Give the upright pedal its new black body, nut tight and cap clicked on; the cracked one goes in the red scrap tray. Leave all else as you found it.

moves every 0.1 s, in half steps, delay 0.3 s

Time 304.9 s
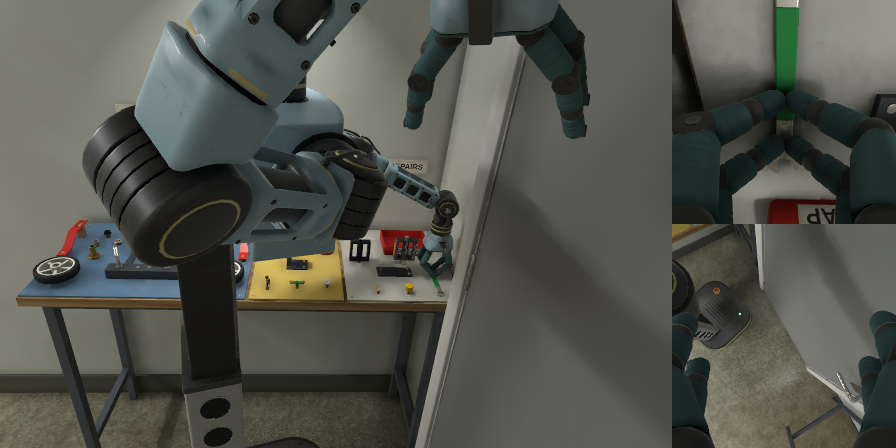C528 R539518347531586541589488456112t519434631i519566631m481566631r481434631e476531326 L589679528500600500400500495000t519508627i519493627m481493627r481508627e521590527

L496382501
L492362496
L484358487
L458370468500510500500
L429390447500520500500
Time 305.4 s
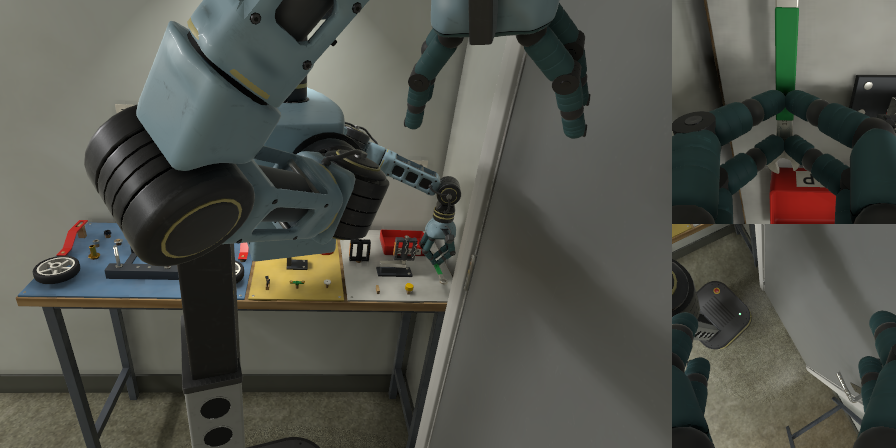C528 R539518347531586541589489456112t519434631i519566631m481566631r481434631e476531326 L589663528500600500400500495000t519508627i519493627m481493628r481508627e517584537

L400422423498530501500
L382454411500534503500
L387484418500532503500
L405508437500526503500
L437528469
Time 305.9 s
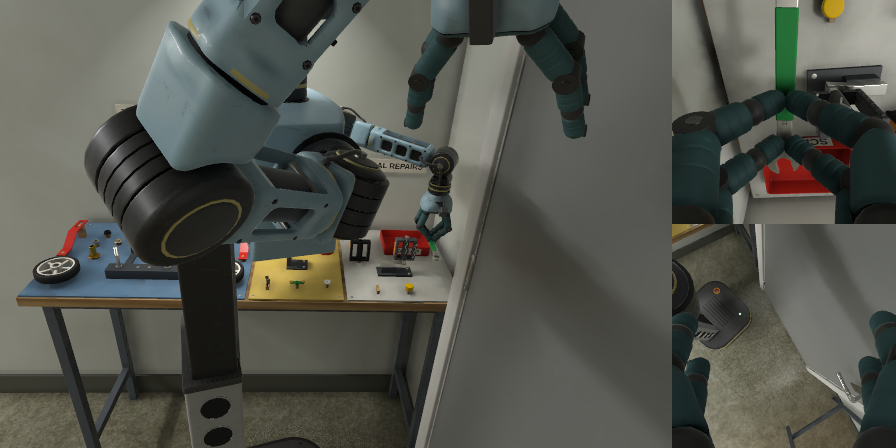C528 R539518347531586541589489456112t519434631i519566631m481566631r481434631e476531326 L577643517501600501400501507000t519508627i519493627m481493628r481508627e507577548

L465538492
L485532506
L492520506498502501500
hold
hold
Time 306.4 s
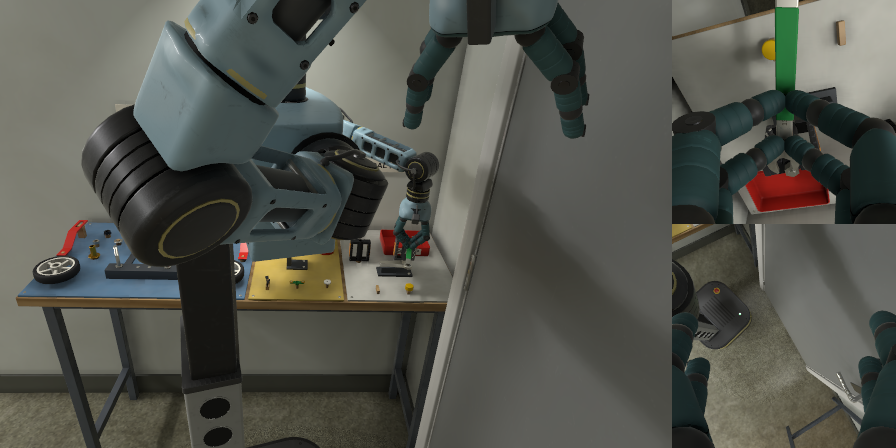C528 R539518347531586541589489456112t519434631i519566631m481566631r481434631e476531325 L564647511500600501402500519000t519508627i519493627m481493628r481508627e501578551

hold
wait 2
L499498506
L500498510498498501500
L499498513
L498498514
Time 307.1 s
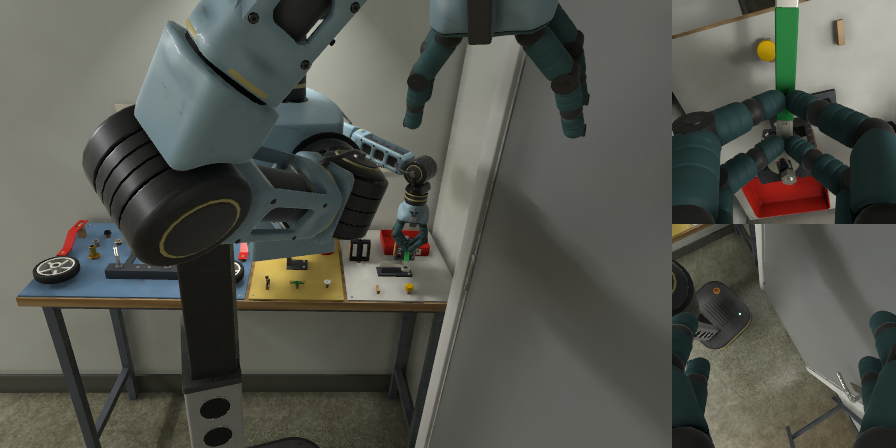C528 R539518347531586541589488456112t519434631i519566631m481566631r481434631e476531326 L564648511500600500402500519000t519508627i519493627m481493628r481508627e500578551

L498498514
L497498517
L497498517
L499500516
L498500511
